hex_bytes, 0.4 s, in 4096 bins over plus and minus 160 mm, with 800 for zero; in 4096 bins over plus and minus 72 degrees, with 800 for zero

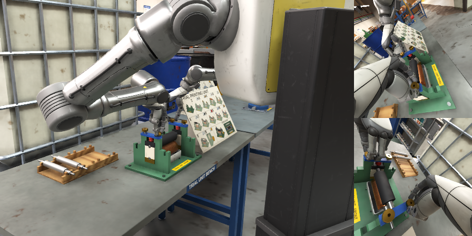R -14 361 1336, 2 100 0, -100 2 -5, 15, tips 16 35 134, 25 69 135, 6 64 134, -11 44 63. L -68 361 1128, -2 100 -1, -29 -1 -96, 17, tips 16 -33 134, 25 -67 134, 7 -66 135, -11 -45 63. Base. Camera 539, 1 26 97, 100 -2 0

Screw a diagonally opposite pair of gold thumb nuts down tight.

8038017F980180BD0CFFF7E577685D80A84681A8088488277FF8147EA7F28068057FC7F8D11FC57F981C80D8047F38068037EA80D8007F97F4800800800
